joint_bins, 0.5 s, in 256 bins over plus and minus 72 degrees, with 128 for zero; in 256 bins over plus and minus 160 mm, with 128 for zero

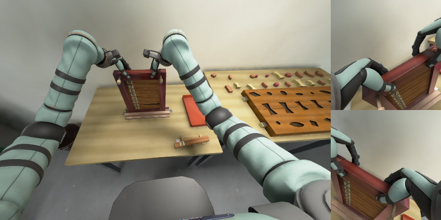R joints 65 12 -16 91 63 -116 90, 599 -2 1033, 1 39 -92, 100 -3 0, 26, tips 14 21 105, 18 59 106, 3 59 107. L joints 61 32 -17 96 80 -107 82, 602 109 1033, -1 -39 -92, -100 3 0, 24, tips 14 -22 107, 19 -58 107, 2 -58 108. Torso joints 228. Base. Camera 148 -8 1344, 59 -8 -80, -11 -99 2

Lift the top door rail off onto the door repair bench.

129 128 128 128 129 127 129 28 128 142 124 128 121 126 128 123 126 129 128 128 128 129 127 129 28 128 128 128 128 128 128 128 128 128 128 128 128 128
